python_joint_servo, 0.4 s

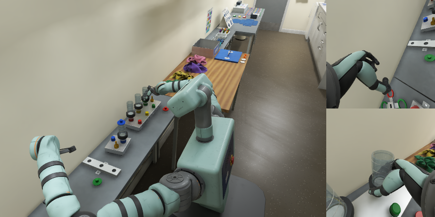R joints 61 89 -68 78 63 -33 119, 630 -563 907, 57 30 -76, 46 -89 0, 52, tips 13 8 105, 18 71 106, 4 74 105. L joints 90 84 -59 95 119 -78 32, 575 295 1076, 0 0 -100, -90 44 0, 29, tips 13 -11 91, 13 -68 92, 5 -36 62. Torso joints 194. Base. Camera -52 687 1764, 33 -76 -56, -91 -40 2
right.servo_j([1.067, 1.554, -1.187, 1.361, 1.108, -0.569, 2.075])
right.gripper.move(0.052)
right.move_thumb(0.013, 0.008, 0.105)
right.move_index(0.018, 0.071, 0.106)
right.move_middle(0.004, 0.074, 0.105)
left.servo_j([1.576, 1.461, -1.029, 1.664, 2.076, -1.368, 0.553])
left.gripper.move(0.029)
left.move_thumb(0.013, -0.011, 0.091)
left.move_index(0.013, -0.068, 0.092)
left.move_middle(0.005, -0.036, 0.062)
torso.move(0.194)
base.move(0.000, 0.000, 0.000)

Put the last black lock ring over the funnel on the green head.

right.servo_j([1.061, 1.554, -1.173, 1.378, 1.067, -0.608, 2.154])
right.gripper.move(0.061)
right.move_thumb(0.013, 0.002, 0.105)
right.move_index(0.018, 0.077, 0.106)
right.move_middle(0.003, 0.079, 0.105)
left.move_thumb(0.013, -0.010, 0.091)
